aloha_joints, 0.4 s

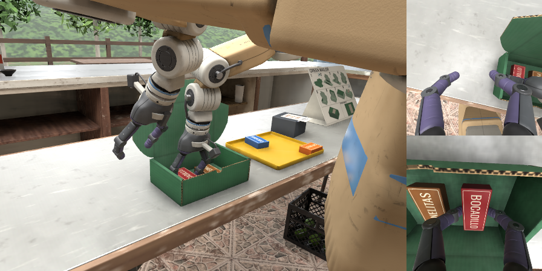R joints 92 -3 -118 61 -63 2 81, 499 -114 823, 20 -5 -98, 26 97 0, 39, tips 0 -27 146, 0 29 146. L joints 99 1 -97 84 -77 -23 -99, 511 53 955, 53 -3 -85, -1 -100 3, 58, tips 0 37 146, 0 -37 147. Torso joints 496. Base. Camera 62 430 1183, 55 -77 -32, -80 -60 4
[1.720, 0.021, -1.695, 1.459, -1.351, -0.409, -1.720, 0.46, 0.000, 0.037, 0.146, 0.000, -0.037, 0.147, 1.601, -0.046, -2.063, 1.057, -1.103, 0.031, 1.419, 0.31, 0.000, -0.027, 0.146, 0.000, 0.029, 0.146, 0.496, 0.000, 0.000, 0.000]

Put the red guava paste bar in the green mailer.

[1.720, 0.022, -1.695, 1.459, -1.350, -0.409, -1.720, 0.46, 0.000, 0.037, 0.146, 0.000, -0.037, 0.146, 1.594, -0.046, -2.065, 1.054, -1.097, 0.026, 1.417, 0.31, 0.000, -0.029, 0.146, 0.000, 0.029, 0.146, 0.496, 0.000, 0.000, 0.000]
